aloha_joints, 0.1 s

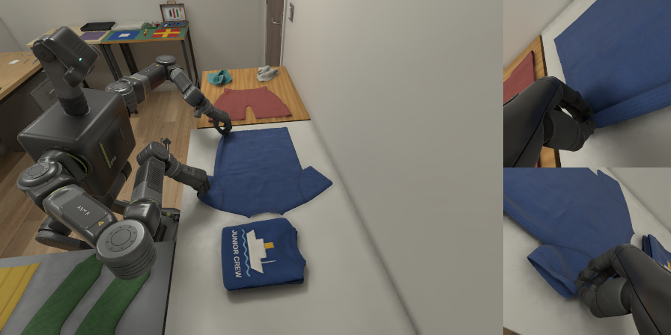R joints 100 34 -94 138 -130 91 -84, 387 -63 36, 0 0 -100, 99 14 -1, 0, tips 17 46 122, 26 54 125, 4 53 124, -12 49 122, -27 51 109. L joints 90 78 -87 136 49 -73 72, 429 296 21, 0 0 -100, -99 -14 0, 0, tips 16 -47 121, 20 -59 125, 5 -54 124, -12 -52 122, -28 -54 109. Torso joints 179. Base. Camera 614 -595 709, -4 69 -72, 100 4 -2
[1.572, 1.366, -1.521, 2.367, 0.857, -1.273, 1.258, 0.00, 0.016, -0.047, 0.121, 0.020, -0.059, 0.125, 0.005, -0.054, 0.124, -0.012, -0.052, 0.122, -0.028, -0.054, 0.109, 1.741, 0.599, -1.643, 2.417, -2.263, 1.595, -1.460, 0.00, 0.017, 0.046, 0.122, 0.026, 0.054, 0.125, 0.004, 0.053, 0.124, -0.012, 0.049, 0.122, -0.027, 0.051, 0.109, 0.179, 0.000, 0.000, 0.000]

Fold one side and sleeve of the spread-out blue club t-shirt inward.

[1.596, 1.353, -1.501, 2.341, 0.931, -1.298, 1.219, 0.00, 0.019, -0.068, 0.110, 0.020, -0.040, 0.117, 0.005, -0.049, 0.121, -0.012, -0.052, 0.122, -0.028, -0.054, 0.109, 1.791, 0.601, -1.580, 2.371, -2.135, 1.588, -1.518, 0.00, 0.019, 0.069, 0.110, 0.020, 0.037, 0.117, 0.004, 0.045, 0.121, -0.012, 0.050, 0.122, -0.027, 0.052, 0.109, 0.179, 0.000, 0.000, 0.000]
